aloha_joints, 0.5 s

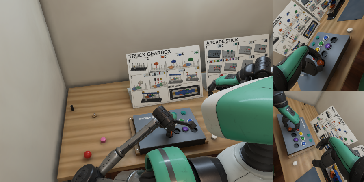R joints 95 70 -69 131 -94 71 -155, 421 -146 205, 0 0 -100, 80 61 0, 45, tips 15 17 124, 24 76 126, 6 77 125, -10 40 66, -21 39 60. L joints 42 45 -44 137 42 -86 36, 396 71 72, 0 0 -100, -86 51 0, 17, tips 15 -30 124, 24 -63 125, 7 -62 125, -10 -43 56, -22 -42 51. Torso joints 239. Base. Camera -159 308 789, 77 -13 -63, -18 -98 -2
[0.741, 0.785, -0.770, 2.398, 0.726, -1.506, 0.627, 0.18, 0.015, -0.030, 0.124, 0.024, -0.063, 0.125, 0.007, -0.062, 0.125, -0.010, -0.043, 0.056, -0.022, -0.042, 0.051, 1.653, 1.227, -1.198, 2.283, -1.632, 1.238, -2.701, 0.47, 0.015, 0.017, 0.124, 0.024, 0.076, 0.126, 0.006, 0.077, 0.125, -0.010, 0.040, 0.066, -0.021, 0.039, 0.060, 0.239, 0.000, 0.000, 0.000]

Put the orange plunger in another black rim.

[0.731, 0.787, -0.777, 2.396, 0.714, -1.494, 0.627, 0.02, 0.016, -0.043, 0.121, 0.023, -0.057, 0.124, 0.006, -0.055, 0.122, -0.010, -0.043, 0.056, -0.021, -0.041, 0.051, 1.653, 1.226, -1.198, 2.283, -1.632, 1.238, -2.701, 0.47, 0.015, 0.017, 0.125, 0.024, 0.076, 0.126, 0.006, 0.077, 0.125, -0.010, 0.040, 0.065, -0.021, 0.039, 0.060, 0.239, 0.000, 0.000, 0.000]
